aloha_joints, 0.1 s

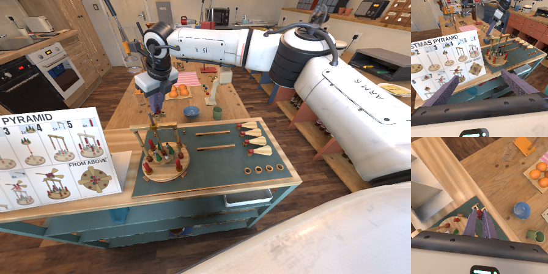R joints 101 13 -97 66 -88 67 22, 642 -8 183, 36 22 -91, 53 -85 0, 16. L joints -21 43 75 138 -70 97 -8, 306 345 261, 65 -51 -56, -54 -83 12, 128. Torso joints 388. Base. Head -21 47. Camera 145 -28 497, 64 -24 -73, -35 -94 0
[-0.365, 0.757, 1.304, 2.407, -1.220, 1.697, -0.144, 1.00, 1.768, 0.229, -1.690, 1.158, -1.529, 1.172, 0.390, 0.13, 0.388, 0.000, 0.000, 0.000, -0.360, 0.813]

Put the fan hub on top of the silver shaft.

[-0.365, 0.759, 1.305, 2.407, -1.219, 1.698, -0.143, 1.00, 1.854, 0.210, -1.652, 1.177, -1.479, 1.253, 0.409, 0.00, 0.387, 0.000, 0.000, 0.000, -0.360, 0.813]
